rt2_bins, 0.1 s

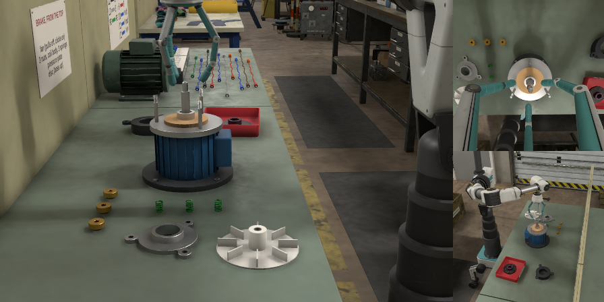R 502 -164 221, 1 0 -100, -51 -86 0, 65, tips 0 -39 199, 33 20 199, -34 19 200. Base. Camera 428 1027 466, -1 -95 -32, -100 1 -1

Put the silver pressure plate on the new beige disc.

0 129 143 127 128 128 128 160 128 128 128 128 128 128 128 128 128 128 128 128
